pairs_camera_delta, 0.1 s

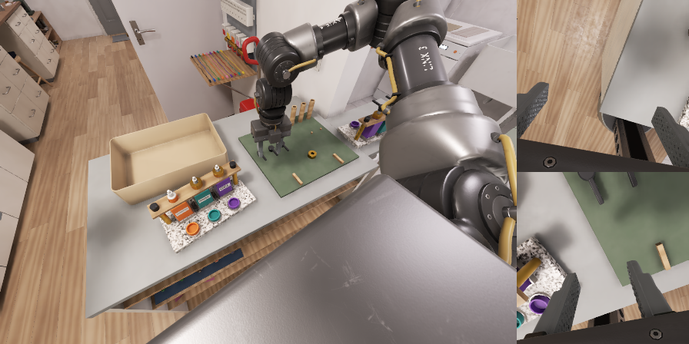R 36 -69 625, 0 61 80, 96 -22 17, 51. L -561 110 339, 0 60 80, 83 -45 34, 110. Base. Head -34 53. Camera 605, 0 -60 -80

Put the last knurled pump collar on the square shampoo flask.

R: position x=+42 y=-8 z=+26 rotation rx=+0.5 ry=-5.9 rz=-7.8 | L: position x=-1 y=+1 z=+0 | base forward=+0 left=+0 turn_left=+0.0
